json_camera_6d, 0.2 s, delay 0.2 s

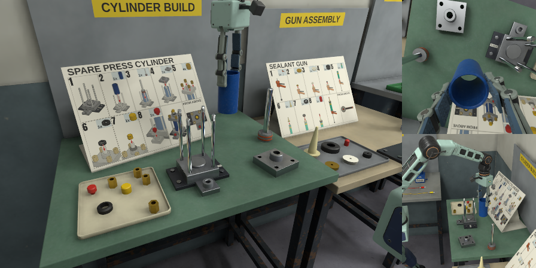R 76 -158 690, 1 90 44, -58 36 -73, 56. Base. Camera 400, -1 -90 -44
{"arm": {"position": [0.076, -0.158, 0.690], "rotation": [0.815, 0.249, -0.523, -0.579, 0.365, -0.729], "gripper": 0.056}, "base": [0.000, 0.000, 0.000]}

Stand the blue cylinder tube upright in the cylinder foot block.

{"arm": {"position": [0.031, -0.187, 0.608], "rotation": [0.936, 0.143, -0.323, -0.353, 0.416, -0.838], "gripper": 0.048}, "base": [0.000, 0.000, 0.000]}
